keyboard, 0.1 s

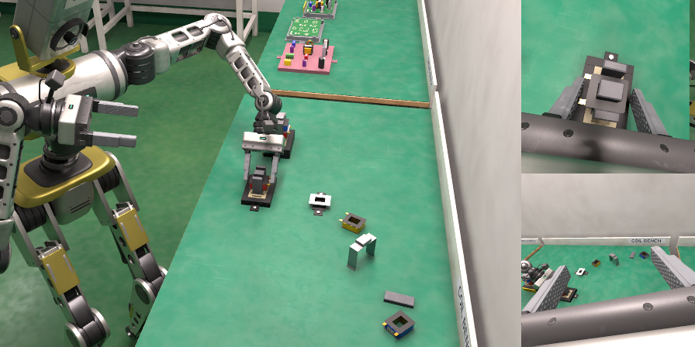R -240 545 916, 97 21 14, 15 -5 -99, 110. L -2 922 1267, -12 76 -64, -98 0 18, 63. Base. Camera 972, 0 58 81, 100 0 0

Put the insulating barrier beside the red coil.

L> r13
